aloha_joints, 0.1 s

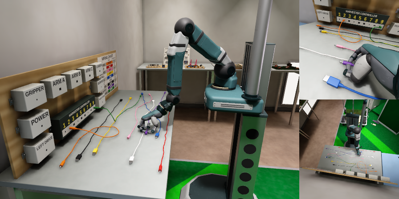R joints -35 44 134 -46 47, 434 303 -4, 1 54 -84, 100 -2 0, 1, tips 18 36 105, 18 58 107, 6 45 63. Torso joints 635. Base. Camera 164 1209 491, 25 -92 -31, -96 -26 -1
[-0.608, 0.770, 2.331, -0.797, 0.822, 0.01, 0.018, 0.036, 0.105, 0.018, 0.058, 0.107, 0.006, 0.045, 0.063, 0.635, 0.000, 0.000, 0.000]

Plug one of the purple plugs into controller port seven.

[-0.611, 0.746, 2.341, -0.780, 0.825, 0.00, 0.018, 0.040, 0.103, 0.019, 0.055, 0.106, 0.006, 0.045, 0.063, 0.635, 0.000, 0.000, 0.000]
